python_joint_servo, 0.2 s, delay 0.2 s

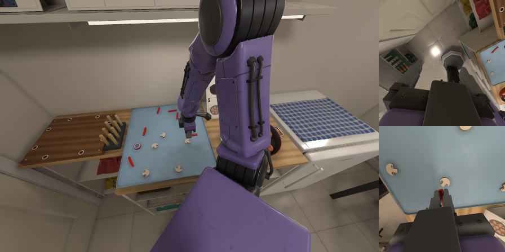R joints 163 7 -28 134 13 -32 -71, 333 -387 87, 0 1 -100, 72 -69 0, 11. L joints 151 44 50 78 -2 -135 75, 492 320 405, 0 0 -100, 0 -100 0, 94. Torso joints 748. Base. Head -54 49. Camera 96 -64 611, 39 -54 -75, -81 -58 0
right.servo_j([2.844, 0.121, -0.481, 2.347, 0.232, -0.553, -1.240])
right.gripper.move(0.011)
left.servo_j([2.640, 0.760, 0.871, 1.360, -0.027, -2.360, 1.309])
left.gripper.move(0.094)
torso.move(0.748)
base.move(0.000, 0.000, 0.000)
head.move(-0.948, 0.849)

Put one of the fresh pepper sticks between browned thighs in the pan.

right.servo_j([2.899, 0.242, -0.859, 2.315, 0.209, -0.570, -1.356])
right.gripper.move(0.008)
